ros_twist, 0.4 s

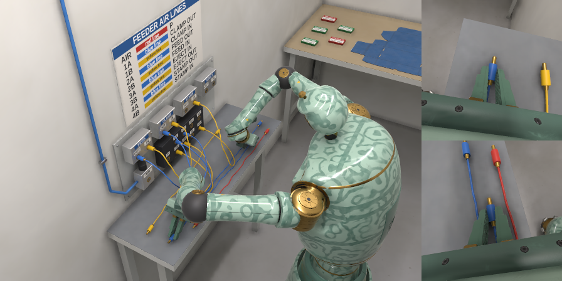R 501 -236 16, -2 -65 -76, -100 2 1, 13. L 517 346 16, 2 64 -77, 100 -3 0, 13. Base. Camera -121 1106 1311, 40 -64 -66, -86 -51 -3

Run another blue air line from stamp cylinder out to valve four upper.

right_twist: {linear: {x: -0.015, y: 0.002, z: 0.038}, angular: {x: 0.00, y: 0.00, z: 0.02}}
right_gripper: {position: 0.000}
left_twist: {linear: {x: -0.016, y: -0.004, z: 0.042}, angular: {x: 0.00, y: 0.00, z: -0.02}}
left_gripper: {position: 0.000}
cmd_vel: {linear: {x: 0.000, y: 0.000}, angular: {z: 0.000}}
